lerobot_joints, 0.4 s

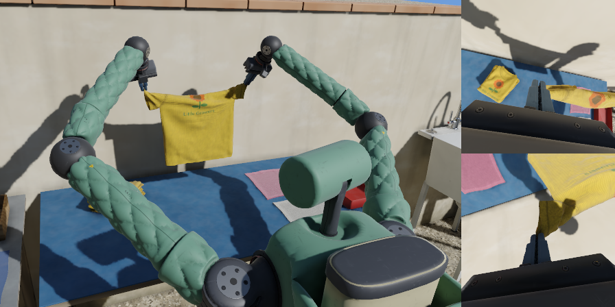R joints 112 34 -78 71 87 -85 -141, 983 -208 1317, 55 19 -81, -6 98 19, 3. L joints 115 37 -84 71 92 -81 -143, 983 247 1316, 55 -19 -81, -6 -98 19, 3. Torso joints 521. Base. Camera -539 533 1736, 83 -37 -41, -39 -92 5
{"right_j1.pos": 111.7, "right_j2.pos": 33.6, "right_j3.pos": -77.8, "right_j4.pos": 70.9, "right_j5.pos": 87.0, "right_j6.pos": -84.5, "right_j7.pos": -141.2, "right_grip.pos": 2, "left_j1.pos": 115.3, "left_j2.pos": 36.5, "left_j3.pos": -84.4, "left_j4.pos": 70.8, "left_j5.pos": 91.9, "left_j6.pos": -81.5, "left_j7.pos": -143.4, "left_grip.pos": 2, "t1.pos": 521.0, "forward.pos": 0.0, "left.pos": 0.0, "turn_left.pos": 0.0}

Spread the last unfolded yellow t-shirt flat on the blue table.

{"right_j1.pos": 108.6, "right_j2.pos": 31.9, "right_j3.pos": -79.0, "right_j4.pos": 67.7, "right_j5.pos": 83.0, "right_j6.pos": -79.5, "right_j7.pos": -143.0, "right_grip.pos": 0, "left_j1.pos": 112.5, "left_j2.pos": 34.9, "left_j3.pos": -86.4, "left_j4.pos": 67.9, "left_j5.pos": 88.8, "left_j6.pos": -76.0, "left_j7.pos": -145.0, "left_grip.pos": 0, "t1.pos": 520.9, "forward.pos": 0.0, "left.pos": 0.0, "turn_left.pos": 0.0}
